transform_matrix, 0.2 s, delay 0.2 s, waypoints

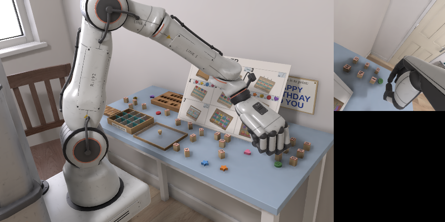R 502 -330 54, 8 -4 -100, -11 -99 3, 0, tips 25 53 155, 26 77 157, 9 62 105, -14 57 94, -30 55 84. Base. Camera -289 -693 623, 63 64 -43, 68 -73 -8
matrix: 0.991 -0.107 0.080 0.502 -0.104 -0.994 -0.040 -0.330 0.084 0.031 -0.996 0.054; gripper: 0.000; thumb: 0.025 0.053 0.155; index: 0.026 0.077 0.157; middle: 0.009 0.062 0.105; ring: -0.014 0.057 0.094; little: -0.030 0.055 0.084
base: 0.000 0.000 0.000

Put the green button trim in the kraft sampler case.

matrix: 0.992 -0.003 0.127 0.504 0.000 -1.000 -0.027 -0.350 0.127 0.027 -0.992 0.016; gripper: 0.016; thumb: 0.025 0.041 0.155; index: 0.024 0.092 0.157; little: -0.029 0.055 0.084
